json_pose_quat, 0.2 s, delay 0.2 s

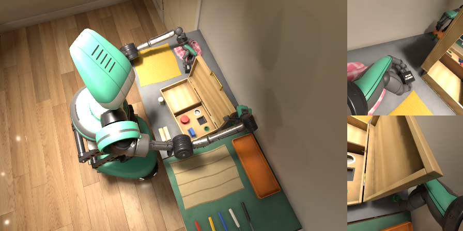R 691 -242 98, 1 0 -100, 48 88 0, 39, tips 15 20 124, 24 73 125, 7 74 125, -10 40 66, -22 39 60. L 584 184 43, -46 -66 -60, -88 43 21, 33, tips 15 -21 124, 24 -69 125, 6 -70 125, -10 -43 56, -22 -42 51. Base. Camera 210 -546 1230, 13 35 -93, 94 -34 0
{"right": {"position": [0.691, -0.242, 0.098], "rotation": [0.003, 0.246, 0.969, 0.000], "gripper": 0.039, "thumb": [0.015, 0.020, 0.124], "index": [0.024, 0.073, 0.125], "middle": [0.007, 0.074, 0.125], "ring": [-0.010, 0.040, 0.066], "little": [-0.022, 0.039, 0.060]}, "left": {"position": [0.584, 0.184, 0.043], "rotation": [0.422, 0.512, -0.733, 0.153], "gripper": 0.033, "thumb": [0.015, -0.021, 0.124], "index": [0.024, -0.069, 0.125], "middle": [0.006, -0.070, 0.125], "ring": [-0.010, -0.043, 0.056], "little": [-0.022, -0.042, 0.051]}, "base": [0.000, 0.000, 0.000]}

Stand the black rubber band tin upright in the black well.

{"right": {"position": [0.689, -0.252, 0.055], "rotation": [-0.002, 0.258, 0.966, 0.000], "gripper": 0.030, "thumb": [0.015, 0.026, 0.124], "index": [0.024, 0.068, 0.125], "middle": [0.007, 0.070, 0.125], "ring": [-0.011, 0.040, 0.066], "little": [-0.021, 0.039, 0.060]}, "left": {"position": [0.583, 0.184, 0.043], "gripper": 0.038, "thumb": [0.015, -0.018, 0.124], "index": [0.024, -0.072, 0.125], "middle": [0.006, -0.072, 0.125], "little": [-0.022, -0.042, 0.050]}}
